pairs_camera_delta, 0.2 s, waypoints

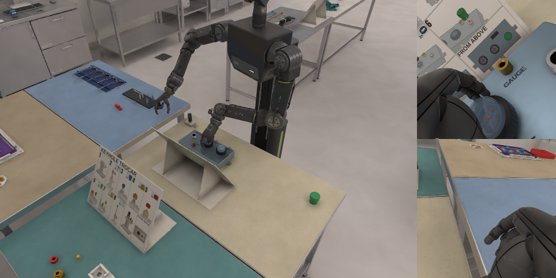R -267 -155 1735, 8 97 21, -99 11 -10, 32, tips 13 8 104, 13 70 105, 5 37 62, -8 34 55, -18 33 50. L -3 17 1664, 2 76 65, 69 -48 54, 65, tips 13 0 105, 20 -78 105, 5 -78 106, -8 -34 55, -18 -33 50. Base. Camera 1154, -2 -76 -64

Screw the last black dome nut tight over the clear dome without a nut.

R: position x=+0 y=+0 z=-1 thumb thumb_x=+0 thumb_y=+0 thumb_z=+0 index index_x=+0 index_y=+1 index_z=+0 middle middle_x=+0 middle_y=+0 middle_z=+0 ring ring_x=+0 ring_y=+0 ring_z=+0 little little_x=+0 little_y=+0 little_z=-1 | L: position x=+0 y=+0 z=-1 rotation rx=-0.3 ry=-0.1 rz=-0.1 grip=-1 thumb thumb_x=+0 thumb_y=+0 thumb_z=+0 index index_x=+0 index_y=+1 index_z=+0 middle middle_x=+0 middle_y=+0 middle_z=+0 ring ring_x=+0 ring_y=+0 ring_z=+0 little little_x=+0 little_y=+0 little_z=+0 | base forward=+0 left=+0 turn_left=+0.0
